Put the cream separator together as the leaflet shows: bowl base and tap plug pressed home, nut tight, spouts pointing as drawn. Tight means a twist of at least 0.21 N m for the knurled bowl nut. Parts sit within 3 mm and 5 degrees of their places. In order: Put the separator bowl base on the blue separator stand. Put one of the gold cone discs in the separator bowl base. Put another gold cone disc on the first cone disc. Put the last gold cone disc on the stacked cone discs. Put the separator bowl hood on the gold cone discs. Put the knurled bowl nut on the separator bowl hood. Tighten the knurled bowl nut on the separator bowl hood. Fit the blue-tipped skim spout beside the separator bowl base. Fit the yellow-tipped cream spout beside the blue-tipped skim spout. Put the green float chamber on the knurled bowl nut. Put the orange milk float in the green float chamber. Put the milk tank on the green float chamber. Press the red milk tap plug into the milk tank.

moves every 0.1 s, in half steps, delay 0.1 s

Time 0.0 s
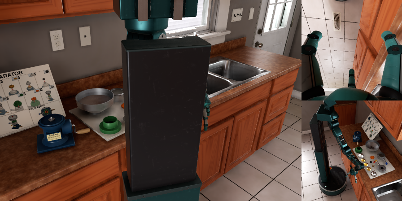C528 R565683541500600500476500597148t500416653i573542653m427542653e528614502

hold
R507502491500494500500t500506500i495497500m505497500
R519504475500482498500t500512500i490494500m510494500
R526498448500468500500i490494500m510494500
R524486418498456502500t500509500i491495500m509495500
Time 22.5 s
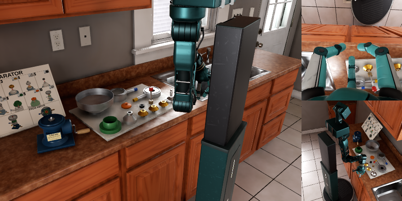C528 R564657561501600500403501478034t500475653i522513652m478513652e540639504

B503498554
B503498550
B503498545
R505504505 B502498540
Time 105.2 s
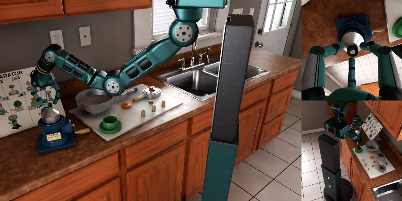C528 R387637498500600500597500476043t500470652i526515653m474515652e467608490

Rt500512500i489494500
R506500499t500503499i495497498m504498499
Rt500512495i483490491m516491492
Rt500523486i470483478m530483479
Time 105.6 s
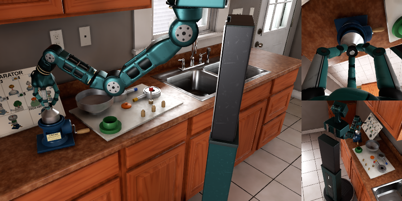C528 R387637498500600500597500475027t500479652i519511653m480511652e467609490

Rt500531481i462478469m537478470
R504498500500506500500
R506498499500534500500
R506498499500564500500
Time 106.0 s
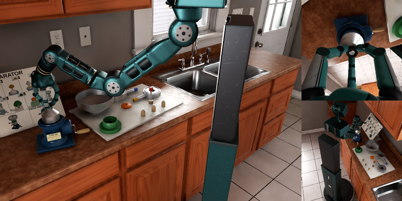C528 R387638498500600500596500472022t500482651i517510651m483510651e467608489

R506498499500580500500
R506496499502584500500m535480472
R506496501502586500500
R506496501500588500500
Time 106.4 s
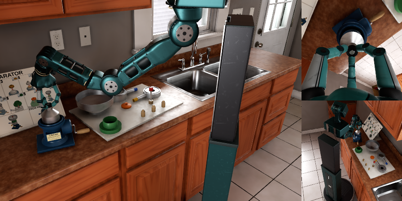C528 R388638498501600500568499427022t500480651i516509651m483510651e463603485

R504496501500588500500i466480472
R504496501502586500500
R504496501502578500500
R506496501500570500500
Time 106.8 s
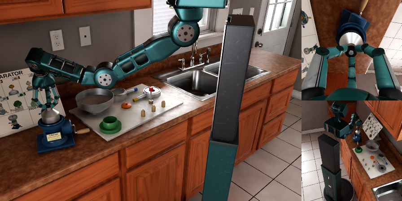C528 R388638498501600500515500401022t500482651i516509651m482510651e457593483

R512496499500558500500t500527483i464479470m536479470
R514496496500536500500
Ri462477469m534480472
hold
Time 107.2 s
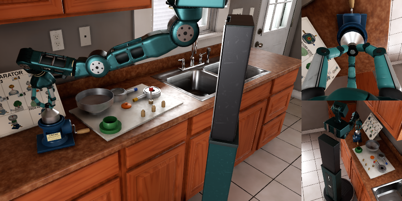C528 R387638498501600500484500401022t500481651i518511652m485509650e453584483

Rm532481473
Rt500520490i473484482m523487485
Rt500505498i493496497m506496497
R518498500t500499500i501500500m499500500
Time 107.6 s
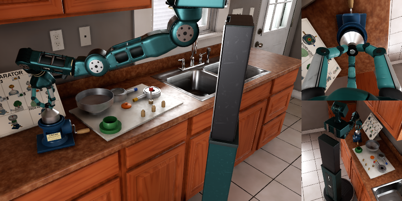C528 R387638498501600500484500401023t500480651i519511652m484509651e453584483

Rt500499500
R516498500500494502500t500499500i501501500m499501500
R512498501500472502500t500498500i502501500m499501500
R510498501500452500500t500493500i507504500m493504500
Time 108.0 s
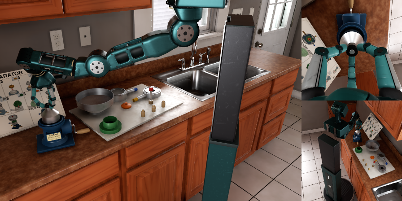C528 R387637498500600500491500400028t500478652i521512652m482511652e454587483

R510498501500438500500t500490500m491505500
R508496501500434502500t500493501
R506498501500452502500m496503501
hold
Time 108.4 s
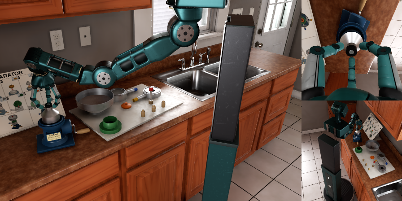C528 R387637498500600500531500405045t500469652i527515652m474515652e459597483

R506500501500496500500
hold
Rt500502500i499499500m501499500
R506500501t500507500i494496500m506497500
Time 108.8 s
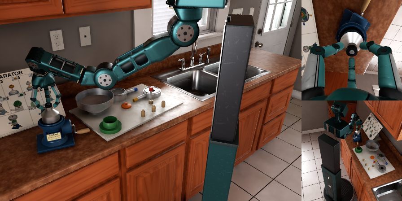C528 R387637498501600500533500406044t500470652i527515652m474515652e459598483

R506502501t500512500i490494500m510494500
Rt500512500i490494500m510494500
Rt500503499i496498499m504498499
Rt500512494i485491492m515491492
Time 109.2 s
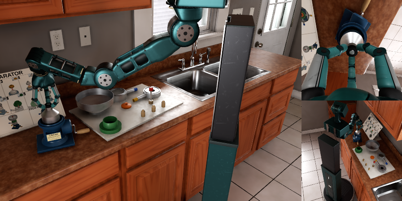C528 R387637498500600500533500406026t500479653i519511653m481511653e459598484

Rt500523487i471483480m529483480
Rt500531480i463479469m538478469
Rt500530481i464479470m537479470
R508498501500524500500
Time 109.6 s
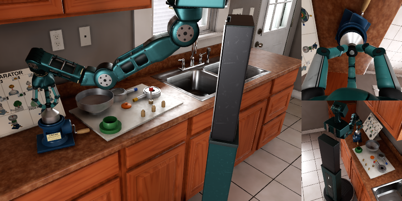C528 R387638498501600500532500405022t500482651i517510651m482510651e459598484

R508496501500554500500i465480471
R510496501502564500500
R510496499502558500500t500527483
R512496497502554500500
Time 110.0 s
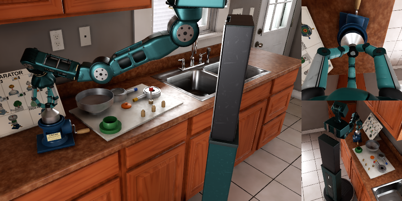C528 R388638499501600500497500400022t500484650i518510651m482511652e455589483

R513496494500540502500
R516496496500522502500
R518496500i462479469m535481471
hold
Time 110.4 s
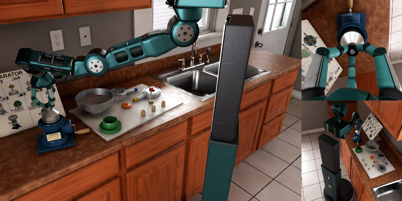C528 R387638498501600500480500402022t500481651i518511651m485509651e453583483

R520496500500504500500t500526485i465480474m531483476
Rt500513494i482490491m516491491
Rt500499500i500500501m501500500
R520498500i501500500m499500500
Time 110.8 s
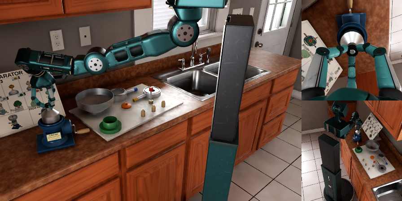C528 R387638498501600500480500402024t500480651i519511652m484509652e452582483

Rt500499500i501501500m499501500
R518500502t500499499i502501499m499501499
Rt500498499i503502499m498501499
Rt500492500i507504500m491505500
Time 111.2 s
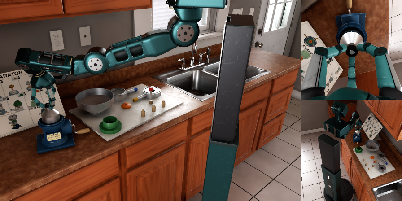C528 R387638498501600500479500402029t500477651i521512652m481511651e452581483

Rt500490501m490506501
Rt500493501m493504501
Rt500498501
R518496502t500500501
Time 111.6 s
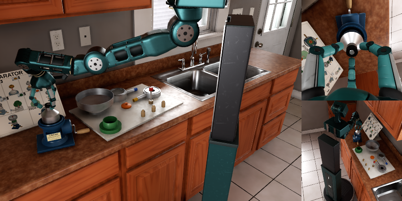C528 R387638498501600500479500402045t500469652i527515652m473516652e452581483

hold
hold
R516478512501498506500t500499500i502501500m499501500
R515460520501498510500t500493500i506504500m494504500
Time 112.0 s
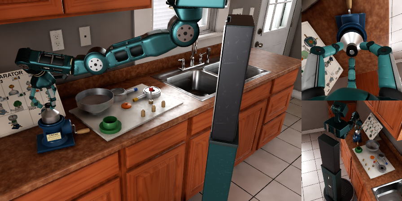C528 R387635499499600500479500402047t500468653i528516652m473516652e453584483

R517456542501496508500t500487500i511506500m489506500
R520472578500494500500t500483500i514508500m485508500
R526494614499492494500t500482500i516509500m484509500
R530514627499492494500t500482500i517510500m483510500
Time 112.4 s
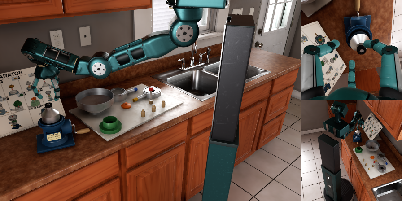C528 R390631516499600500483500401084t500449653i543525652m457525652e455588491

R536524629500492496500t500482500i517510500m483510500
R541528624500492498500t500482500i517510500m483510500
R549526619502492500500
R554526614502494502500
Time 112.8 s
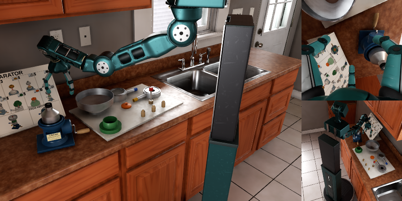C528 R397636541501600500489500401125t500429653i561535653m439535653e459594505

R558526614502494502500
R562528613
R566528611500496500500
R574528608500496500500
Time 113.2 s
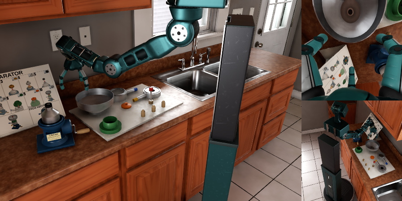C528 R407641562500600500492500400127t500428653i562536652m438536653e467600517

R579528603
R585528598
R588528594
R592528589
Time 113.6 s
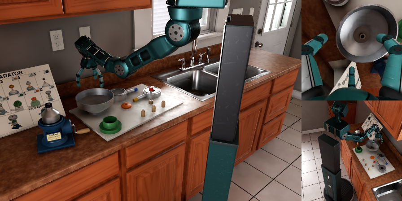C528 R423647582500600499493499400127t500428653i562536652m438536653e477605527

R595528587
R597528585
R594536577
R582556564
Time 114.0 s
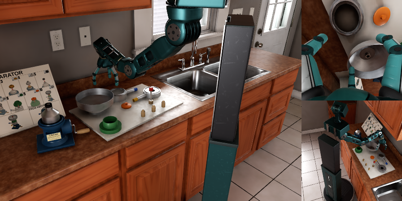C528 R443655602500600499493499400127t500428653i562536652m438536653e488609535

R564570547
R540562527
R519544510
R508520501
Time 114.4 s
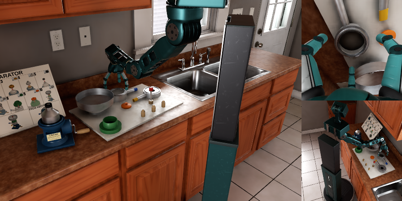C528 R450666608500600499493499400127t500428653i562536652m438536653e493610538

hold
hold
hold
hold
hold
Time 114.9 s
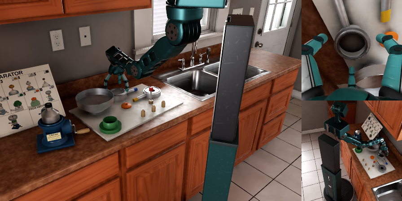C528 R450666608500600500493500400127t500428653i562536652m438536653e493611538

R501500496
hold
hold
hold
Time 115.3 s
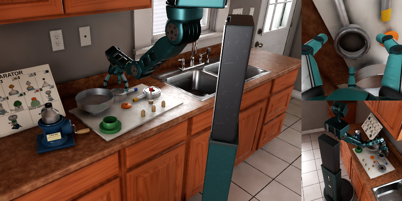C528 R450666607500600500493500400127t500428653i562536652m438536653e493611538

R505512495
R503526496
R505536493
R503534496
R505528495
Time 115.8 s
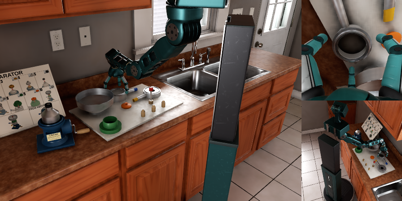C528 R450673607501600500493500400127t500428653i562536652m438536653e493611537

R505518495
hold
hold
R506498497
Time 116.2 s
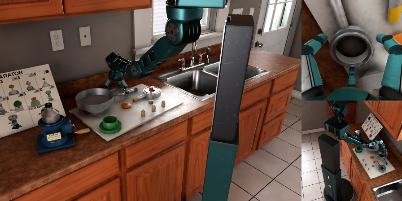C528 R450675607500600500493500400127t500428653i562536652m438536653e493611537

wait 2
R506500497t500504500i497499500m502499500
Rt500510500i493496500m507496500
Rt500512500i489494500m510494500
Rt500502500i496497501m504498501
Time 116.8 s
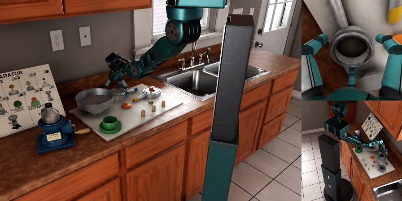C528 R450675607500600500493500400117t500434653i558534652m441534653e492610538

Rt500512500i482489500m518490500
Rt500526498i466480496m534480496
Rt500537494i453473488m547473488
hold
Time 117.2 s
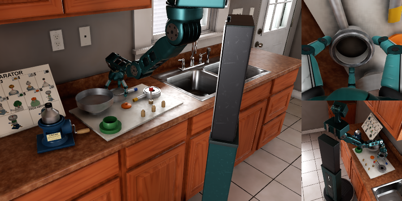C528 R449675607500600500493500400104t500439653i552530653m447530653e492610538

hold
R505488495t500533495i457475489m543475489
R503470496t500528497i463478493m537478493
R499440492t500523498i469482495m531482495
R495412489500496502500t500519499i474485497m526485497
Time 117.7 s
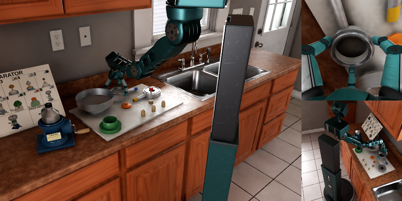C528 R449670607500600500493500400104t500439653i552530653m447530653e493611537

R489390479500494502500t500516499i477487498m522487498
R482384466500490500500t500514500i480488499m520488499
R462404438500480498500t500513500i481489499m519489499
R445434414500472498500t500514500
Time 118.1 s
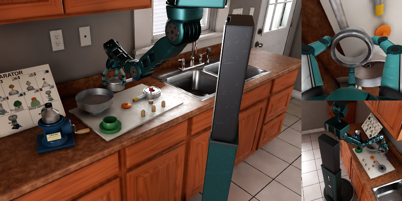C528 R446650602499600501498501400105t500439653i553530653m447531653e490611535

R435456397498466500500t500517499i478487498m522487498
R434464391498464500500t500519499i475485497m525485498
R436468389500462500500t500520499i474484497m526485497
R436468389500462500500i473484497m526484497
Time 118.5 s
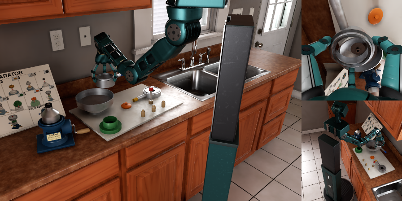C528 R431640578500600501526501403105t500439653i552530653m447530653e484614525

R438468391498462500500
R440468390498462500500
R440468390498462500500
R440466390500462500500
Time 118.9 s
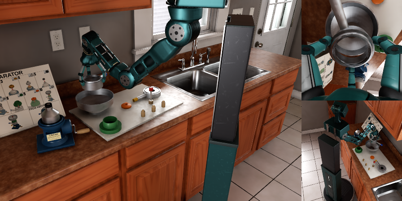C528 R417634556500600500551500414105t500439653i552530653m447530653e478614515

R440466390500462500500
R442466388500462500500
R444466388498462500500
R444466388498462500500
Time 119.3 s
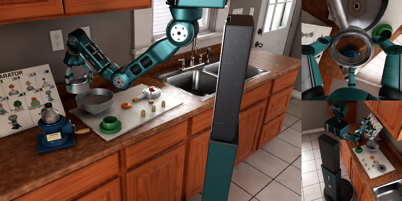C528 R406628536500600501569500428105t500439653i552530653m447530653e470610505

R444472386498464500500
R446478386500464502500
R448486388500464502500
R455496395500468502500i474484497m526484497
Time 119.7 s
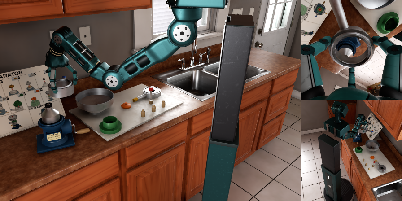C528 R394623513500600500586500449105t500439653i552530653m447530653e464604495

R468508421498476500500
R482516450498486500500
R493512479498494502500
R501504496500498502500
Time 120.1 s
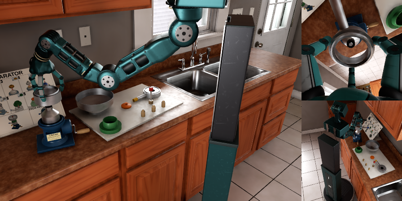C528 R387624498501600500593499462105t500439653i552530653m447530653e462602489

hold
hold
hold
R506500499
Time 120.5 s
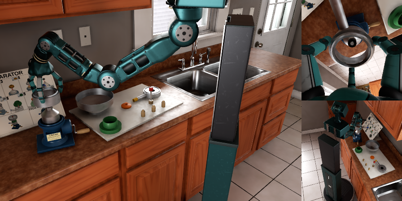C528 R387624498500600500593500463105t500439653i552530653m447530653e462602489

R506502499
R506508499i474484497m525484497
R506518499i474484497m525484497
R506530499i475484497m525484497
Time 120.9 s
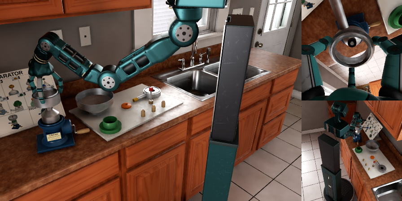C528 R387626498500600500593500463105t500439653i552530653m447530653e463603489

R506544499i475484497m525484497
R506554499i475484497m525484497
R506560499i475484497m525484497
R506560499i475484497m525484497
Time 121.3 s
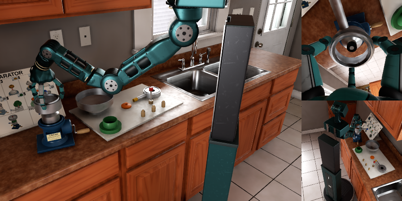C528 R387635497500600500593500463105t500439653i552530653m447530653e466608489

R506554499i475484497m525484497
R506546501i475484497m525484497
R504534501i475484497m525484497
R504526501i475484497m525484497
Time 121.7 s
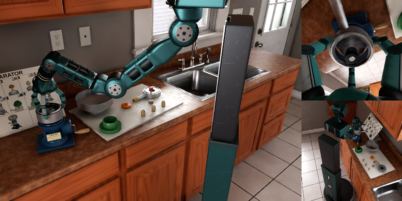C528 R387646497500600500593500463105t500439653i552530653m447530653e469611489

R504512500500496502500i475483497m525484497
R504500500500488502500i475483497m525484497
R506498501500480500500i475483497m525484497
R504500501500478500500i475483497m525484497
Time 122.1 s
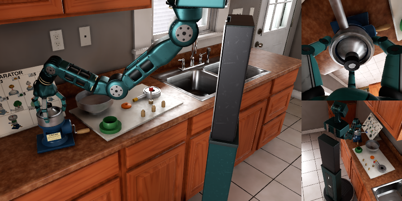C528 R387648497500600500595500468105t500439653i552530653m447530653e470612489

R504502501498482500500i475483497m525484497
Ri475483497m525484497
Ri475483497m525484497
Ri475483497m525484497
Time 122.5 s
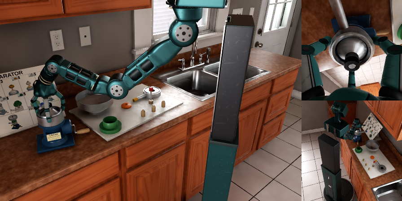C528 R387648498500600499597500477105t500439653i552530653m447530653e470612490

Ri475483497m525484497
R504502500t500510500i487491500m513492500
R504504500t500499500i500500501m500500501
Ri501500500m499500500
R506504499500500500500t500498500i501501500m499501500
Rt500498500i501501500m499501500
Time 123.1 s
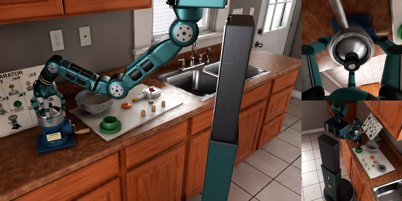C528 R387649497500600500597500477109t500437653i554531653m445532653e470612490

Rt500498500i502501500m498501500
R504492500t500491500i507504500m493504500
R502478500i508504500m493504500
R502474500500520502500i506503499m494503499
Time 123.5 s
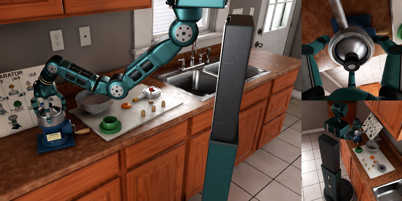C528 R387646497500600500597500476125t500428653i561535653m439535653e470612490

R504486501500558500500t500498500
R504496500500588500500
R504500500502598500500
R504500500502598500500
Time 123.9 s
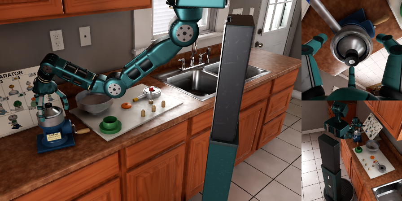C528 R387646497500600499573500432128t500427653i562536652m438536653e466608486

R506498499502598500500
R506496501502592500500
R508498501502576500500
R510498503500564500500
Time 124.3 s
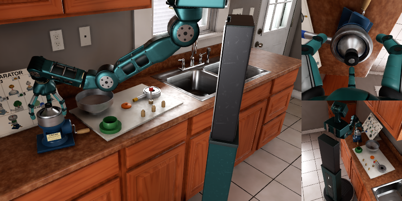C528 R387645497500600500518500402128t500427653i562536652m438536653e459597483

R512502501500554500500
R512510503500532500500
R514516500
R516512502
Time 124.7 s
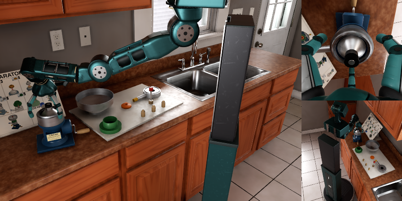C528 R387648497500600500493500400128t500427653i562536652m438536653e455589483

hold
hold
hold
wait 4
R514498502t500505500i497498500m503498500
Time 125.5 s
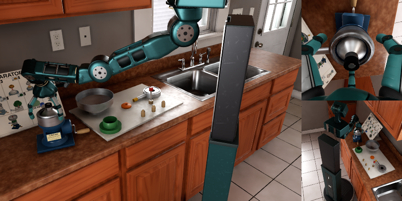C528 R387648497500600500494500400128t500427653i562536652m438536653e455590483

R514500502t500510500i492495500m508495500
Rt500512500i490494500m510494500
Rt500509500i496497500m504498500
Ri496497500m504498500
Rt500500501i491495501m509495501
